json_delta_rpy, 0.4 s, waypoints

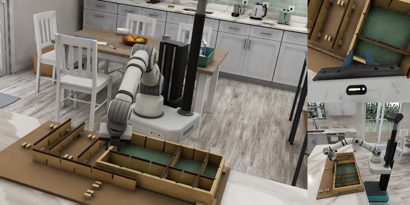R 628 178 133, -36 -32 -88, -59 81 -5, 34. Base. Camera 1666 880 835, -82 -44 -38, -50 86 11

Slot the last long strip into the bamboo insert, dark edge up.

{"arm": {"position": {"x": 29.7, "y": -35.7, "z": 0.0}, "rotation": {"roll": -4.0, "pitch": 2.4, "yaw": 25.7}}}
